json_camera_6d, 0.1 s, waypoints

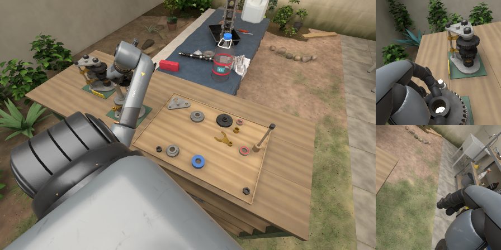R 576 241 306, 0 59 81, 68 -59 43, 96, tips 17 -13 122, 29 106 123, 6 107 125, -18 107 121. L -287 -210 749, 9 25 96, 99 7 -12, 14, tips 16 -25 108, 26 -66 111, 6 -45 64, -14 -43 56. Base. Head 43 54. Camera 721, 0 -59 -81
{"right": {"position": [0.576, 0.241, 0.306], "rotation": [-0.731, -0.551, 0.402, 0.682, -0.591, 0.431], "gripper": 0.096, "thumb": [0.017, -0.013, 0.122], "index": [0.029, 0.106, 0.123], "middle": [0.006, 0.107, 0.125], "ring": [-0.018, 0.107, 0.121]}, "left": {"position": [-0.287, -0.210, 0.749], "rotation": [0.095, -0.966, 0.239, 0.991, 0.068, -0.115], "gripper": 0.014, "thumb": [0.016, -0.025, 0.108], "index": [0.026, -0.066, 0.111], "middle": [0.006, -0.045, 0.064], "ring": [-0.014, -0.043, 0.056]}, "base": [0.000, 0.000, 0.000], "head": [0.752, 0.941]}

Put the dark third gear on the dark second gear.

{"right": {"position": [0.577, 0.241, 0.306], "rotation": [-0.731, -0.552, 0.401, 0.682, -0.591, 0.431], "gripper": 0.096, "thumb": [0.017, -0.013, 0.122], "index": [0.029, 0.106, 0.124], "middle": [0.006, 0.107, 0.125], "ring": [-0.018, 0.107, 0.121]}, "left": {"position": [-0.294, -0.205, 0.748], "rotation": [0.086, -0.967, 0.239, 0.992, 0.061, -0.110], "gripper": 0.000, "thumb": [0.022, -0.050, 0.096], "index": [0.024, -0.040, 0.092], "middle": [0.006, -0.044, 0.064], "ring": [-0.013, -0.043, 0.056]}, "base": [0.000, 0.000, 0.000], "head": [0.746, 0.941]}
